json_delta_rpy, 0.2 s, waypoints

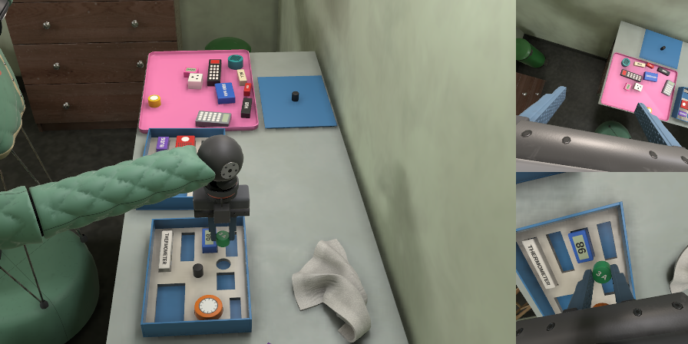R 714 -615 88, 0 1 -100, 100 -7 0, 28. L 583 383 479, 43 0 -90, 0 -100 0, 110. Base. Camera 659 -1447 966, 12 75 -65, 99 -14 2

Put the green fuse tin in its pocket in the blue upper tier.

{"right": {"position": {"x": -0.9, "y": -22.0, "z": -4.5}, "rotation": {"roll": -0.4, "pitch": 0.0, "yaw": 0.0}, "grip": 0.00}, "left": {"position": {"x": 0.1, "y": 0.1, "z": -0.1}}}
